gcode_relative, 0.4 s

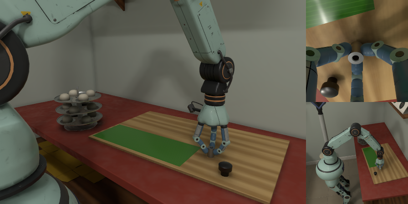R 521 -94 34, -1 0 -100, 77 -64 -1, 16, tips 0 -17 144, 13 7 144, -14 8 144. Base. Camera -78 -383 362, 72 64 -26, 66 -75 -1

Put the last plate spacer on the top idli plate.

G91 G1 X-5.1 Y35.0 Z25.7 A0.0 B0.0 C0.5 S1.4
